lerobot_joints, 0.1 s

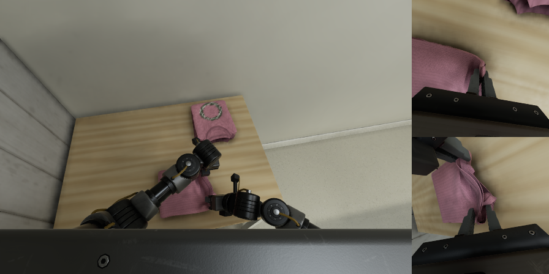R joints 2 23 -55 105 -19 -50 75, 316 -22 51, 30 48 -82, 17 -88 -45, 26. L joints 16 -3 -46 79 -5 -92 60, 437 18 49, 12 11 -99, 18 -98 -8, 7. Torso joints 946. Base. Head 0 58. Camera 119 0 827, 53 0 -85, 0 -100 0
{"right_j1.pos": 2.1, "right_j2.pos": 23.0, "right_j3.pos": -55.5, "right_j4.pos": 105.3, "right_j5.pos": -19.1, "right_j6.pos": -50.1, "right_j7.pos": 75.3, "right_grip.pos": 23, "left_j1.pos": 15.9, "left_j2.pos": -3.0, "left_j3.pos": -45.7, "left_j4.pos": 78.9, "left_j5.pos": -4.6, "left_j6.pos": -91.6, "left_j7.pos": 60.0, "left_grip.pos": 6, "t1.pos": 945.6, "forward.pos": 0.0, "left.pos": 0.0, "turn_left.pos": 0.0, "pan.pos": 0.0, "tilt.pos": 58.0}

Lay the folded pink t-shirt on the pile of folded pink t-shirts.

{"right_j1.pos": 2.4, "right_j2.pos": 23.8, "right_j3.pos": -54.5, "right_j4.pos": 105.8, "right_j5.pos": -21.7, "right_j6.pos": -50.9, "right_j7.pos": 77.1, "right_grip.pos": 54, "left_j1.pos": 15.9, "left_j2.pos": -3.0, "left_j3.pos": -45.7, "left_j4.pos": 78.9, "left_j5.pos": -4.6, "left_j6.pos": -91.6, "left_j7.pos": 60.0, "left_grip.pos": 4, "t1.pos": 945.6, "forward.pos": 0.0, "left.pos": 0.0, "turn_left.pos": 0.0, "pan.pos": 0.0, "tilt.pos": 58.0}
